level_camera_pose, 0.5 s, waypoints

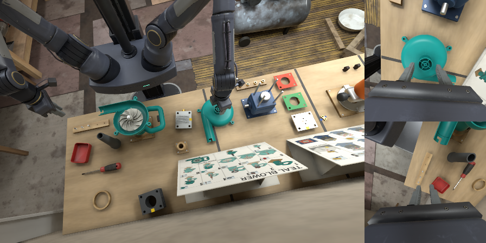R -581 646 302, 0 100 0, 61 0 -79, 22. L 91 805 364, 0 100 0, 35 0 -94, 56. Base. Camera 888, -10 93 34, 99 10 0
R355661326500600500561500421022 L523701341500600500535500406056 B500500500

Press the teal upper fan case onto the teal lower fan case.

R355662325 L523709341500600500535500406056
